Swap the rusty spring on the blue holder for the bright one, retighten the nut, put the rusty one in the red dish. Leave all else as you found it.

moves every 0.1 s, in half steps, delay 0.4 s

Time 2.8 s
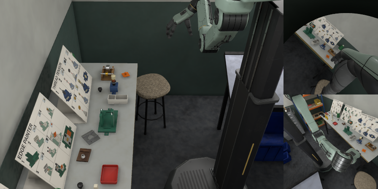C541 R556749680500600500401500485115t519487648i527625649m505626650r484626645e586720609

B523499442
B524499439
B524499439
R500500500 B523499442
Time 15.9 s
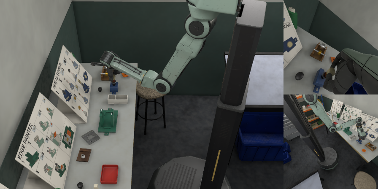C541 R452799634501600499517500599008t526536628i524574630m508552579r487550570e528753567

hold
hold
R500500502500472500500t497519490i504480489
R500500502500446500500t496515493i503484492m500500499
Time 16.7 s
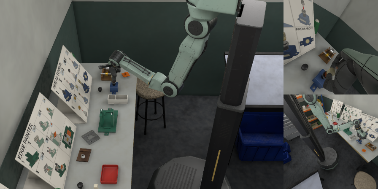C541 R452799634501600500474500597009t525536628i524574630m508554576r487552567e538756564

R501500504498442502500t498506497i501492497
R501502504498440502500i501493497
R499502504500440500500
R499502504500438500500t499505497
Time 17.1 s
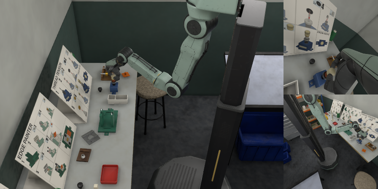C541 R452798634501600501433500574010t523535629i524574630m508554575r487552567e543757565

R497502505498436500500
R497500505498432500500
R496500503498428500500t498505498i501494498m500500501
R496502503498426498500
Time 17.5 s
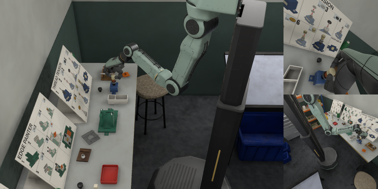C541 R452798634501600501407500537010t523535629i524575631m508554575r487552567e542757569

R496500503498420498500
R494500501498418498500
R494502501498416498500
R496500501498414498500
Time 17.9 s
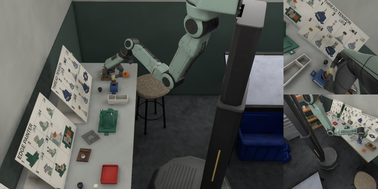C541 R451799634500600502401500486010t524535628i524575631m508554575r487552567e537753579

R496500499500414498500
R496502499500416498500
R495500497498416498500
R495500497500418498500t498504498i500494498
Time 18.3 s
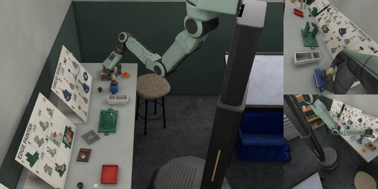C541 R451799634499600501428500430011t523535629i525575631m508554576r487552567e525744593

R495500497500440498500t499502499i500497499
Rt500499500i500499500
R496500499500516498500i501500500
R496500501500554498500i500501500
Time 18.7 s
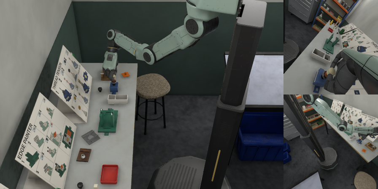C541 R451799634498600501485500401011t523535629i525575631m508554576r487552567e510730603

R498500502500576498500t500499500
R502500502500582498500t500498500i500501500
R504500501500584500500t500496500i500503500
R502500500500586502500i500504499
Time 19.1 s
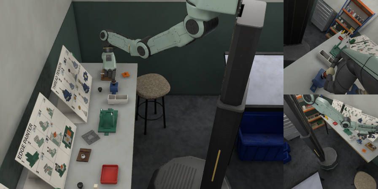C541 R450799633498600500505500400012t524534629i524576631m508554576r487552567e505725605

R502500500500586500500t500499500m500500501r500500501
R505502503500584500500i499502500m500499506r500498506
R505502503500582502500t499502500m500500507r500497508
R504500499500580502500t499501500m500500507r500497508
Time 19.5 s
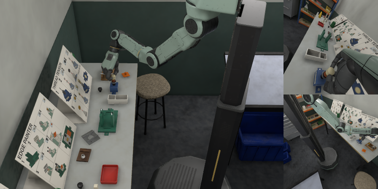C541 R450798634500600501447501415015t523532629i524578631m508554576r487552567e519739598

R502500498500576500500m500500506r500499506
R502502498500572500500m500499505r500500504
R502502500502568500500m500499505r500500503
R502500500502566500500m500499503
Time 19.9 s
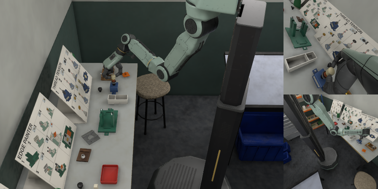C541 R451798635500600501407501464018t523531629i524581631m508554581r487550572e532750585

R502500498502564502500
R502502498502562502500
R502502498500560500500
R502500500500560498500
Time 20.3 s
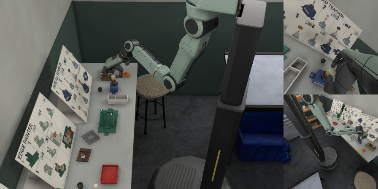C541 R451798635501600500402501520017t522531629i523581631m508553588r487548579e540756573

R502502500502560498500
R502500498502560500500
R501500496502562500500
R501500496500566498500
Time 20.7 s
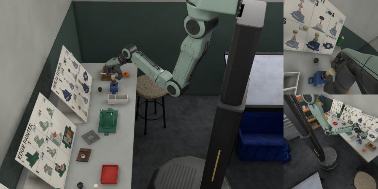C541 R452798635500600500422500563016t522531629i523581631m508552589r487548580e543757566

R502500498500568498500
R500500498500570498500
R500502498500574498500
R499500496500578498500
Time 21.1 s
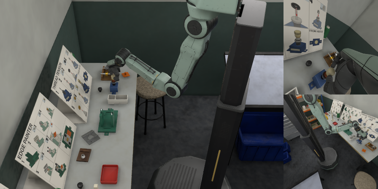C541 R452798634500600500459500591016t522531629i523581631m508552589r487548580e541757564

R499498496500580498500
R497498496499582496500
R498500498499582496500
R500498498498570498500t500502500i500497500
